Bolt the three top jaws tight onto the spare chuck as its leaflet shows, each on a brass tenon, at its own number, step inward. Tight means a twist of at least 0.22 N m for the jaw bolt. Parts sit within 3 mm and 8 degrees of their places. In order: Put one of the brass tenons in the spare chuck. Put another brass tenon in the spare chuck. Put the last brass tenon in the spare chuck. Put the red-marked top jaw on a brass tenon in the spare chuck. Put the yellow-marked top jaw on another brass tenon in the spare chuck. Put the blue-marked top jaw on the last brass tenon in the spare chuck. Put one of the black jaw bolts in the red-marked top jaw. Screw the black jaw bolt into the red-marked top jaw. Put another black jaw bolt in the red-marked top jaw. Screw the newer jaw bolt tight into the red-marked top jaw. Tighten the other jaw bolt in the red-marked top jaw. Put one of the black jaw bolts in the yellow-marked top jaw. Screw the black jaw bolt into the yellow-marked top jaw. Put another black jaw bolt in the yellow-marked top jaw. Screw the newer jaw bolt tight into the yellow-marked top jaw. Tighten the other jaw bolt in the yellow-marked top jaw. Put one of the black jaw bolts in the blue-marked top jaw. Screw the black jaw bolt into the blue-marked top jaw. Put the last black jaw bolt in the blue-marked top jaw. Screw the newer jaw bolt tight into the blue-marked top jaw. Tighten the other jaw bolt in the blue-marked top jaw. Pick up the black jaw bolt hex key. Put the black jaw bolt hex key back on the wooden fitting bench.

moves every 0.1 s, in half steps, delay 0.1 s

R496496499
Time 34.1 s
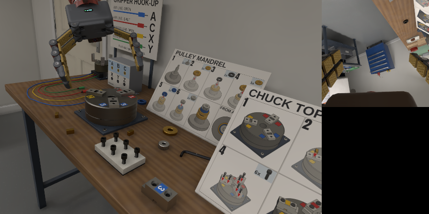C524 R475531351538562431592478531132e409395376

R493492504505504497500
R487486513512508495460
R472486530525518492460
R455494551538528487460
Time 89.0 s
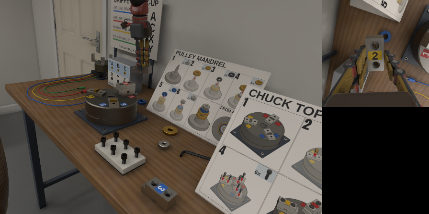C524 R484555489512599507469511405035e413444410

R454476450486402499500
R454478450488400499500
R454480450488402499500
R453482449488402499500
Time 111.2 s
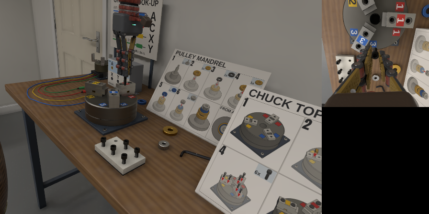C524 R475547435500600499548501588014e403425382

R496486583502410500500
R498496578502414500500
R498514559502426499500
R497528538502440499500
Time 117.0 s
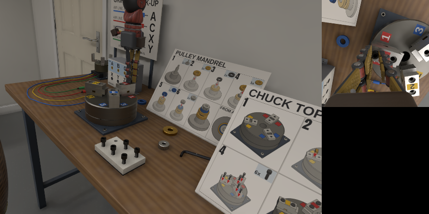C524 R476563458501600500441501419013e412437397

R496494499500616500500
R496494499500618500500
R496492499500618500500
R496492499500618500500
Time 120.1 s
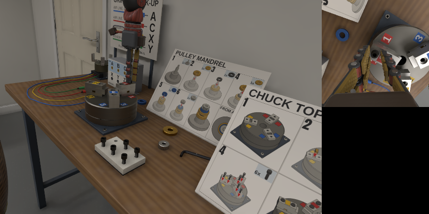C524 R476562457501600500489500401022e411436396

R498498500500384502500
R498496500500382500500
R499494498500382500500
R497496497500384500500
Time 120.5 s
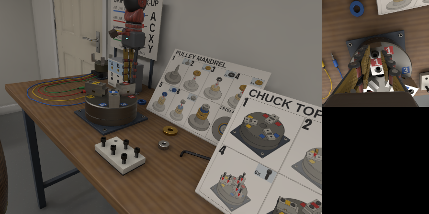C524 R476562457500600500577500437023e412437396

R498496500500384500500
R498496500500382500500
R498496501502382500500
R496498499502384500500
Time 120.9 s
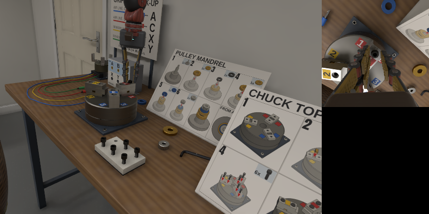C524 R477562458500600500600500508022e412437397

R496496499500384500500
R498496500500382500500
R498496500500382500500
R496496499500384500500
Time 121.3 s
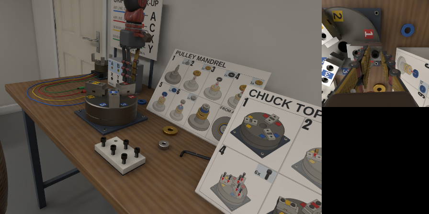C524 R477562458500600500557500582022e412437397

R496496499500384500478
R496496499502382500500
R496496499502390500500
R496496499500432500500
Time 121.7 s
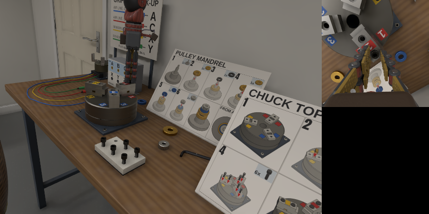C524 R476562458500600500474500596020e412437397

R496496499500476500500
hold
hold
hold
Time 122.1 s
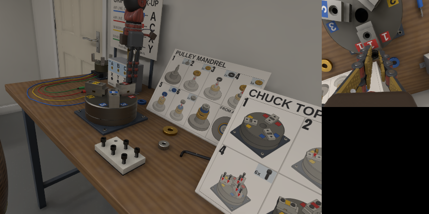C524 R476562458500600500455500589013e412437397

hold
R497496497500550500500
R499496498500598498500
R499496498498616500500
R497496497498618500500
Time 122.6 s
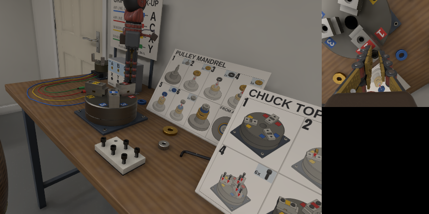C524 R476562458500600500500500600013e412437396

R497496497500620500500
R497496495500618500500
R497496495500618500500
R497496495498618500500
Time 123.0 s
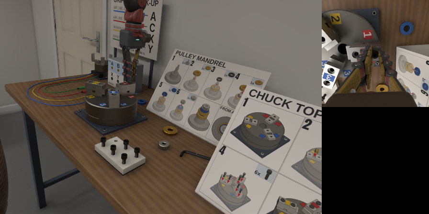C524 R477562458500600501578499563013e412437396

R497496497498618500500
R495496497500618500500
R495496497500618500500
R495496497500618500500
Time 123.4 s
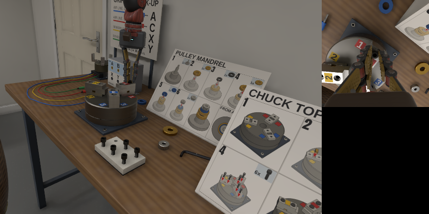C524 R477562458501600500598499479013e412436396

R495496497500620500500
R495496497500620500500
R495496497500618500500
R494496499500618500500
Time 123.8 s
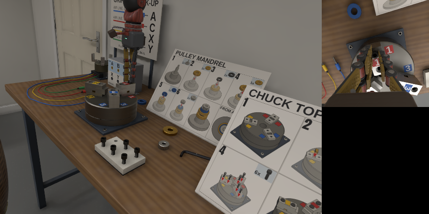C524 R476562458501600500535500406013e411436396

R494496499500618500500
R494496499500618500500
R496496499500618500500
R496496499500618500500
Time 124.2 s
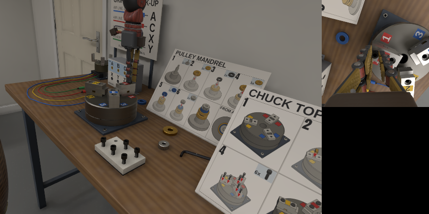C524 R476563458500600500450500414013e411436396

R496496499500618500500
R496496499500618500500
R496496499500618500500
R496496499500618500513
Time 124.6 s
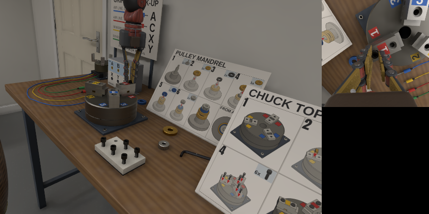C524 R476563458500600500404500474013e412437396

R496496499500618500500
R498496500500610500500
R498496500498570500500
hold
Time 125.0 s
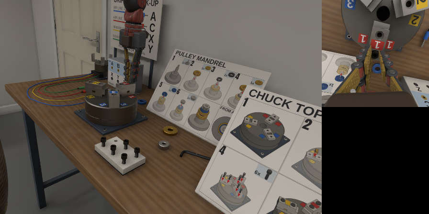C524 R476563458500600500415500553018e412437396

R496496499500504498500
hold
hold
hold
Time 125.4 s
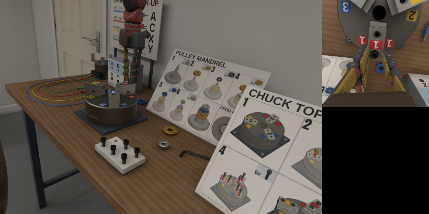C524 R476562458501600500418500557026e411437397

R498498500
hold
hold
R498478493
R496464485500496500500
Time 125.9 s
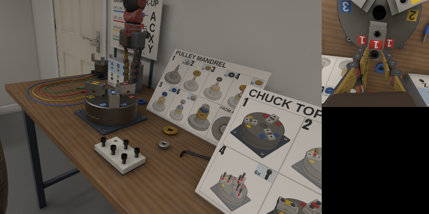C524 R476563458500600500418500557026e412437397

R492466457500474500500
R486480429500450500500
R485492416500426502500
R487496417500410502500
